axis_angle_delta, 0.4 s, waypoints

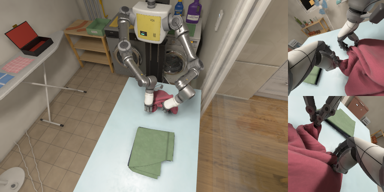R 677 226 29, -10 -2 -99, 98 17 -11, 36, tips 14 25 134, 25 77 136, 6 77 135, -11 78 131. L 691 354 98, -10 -9 -99, -64 77 0, 0, tips 18 -47 134, 26 -57 137, 7 -51 133, -11 -51 131. Base. Camera 1252 439 986, -55 -25 -80, -37 93 -4

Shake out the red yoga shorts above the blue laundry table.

right position: -0.1 0.0 -1.0; rotation: 0.95 0.31 0.01 0.4; gripper: 3.7; thumb: 0.0 -0.1 0.0; index: 0.0 0.0 0.0; middle: 0.0 0.0 0.0; ring: 0.0 0.0 0.0
left position: 0.0 0.0 0.0; thumb: 0.4 -3.4 -1.8; index: -0.8 2.5 -1.2; middle: -0.1 0.5 -0.2; ring: 0.0 -0.1 0.0
base: 0.0 0.0 0.0
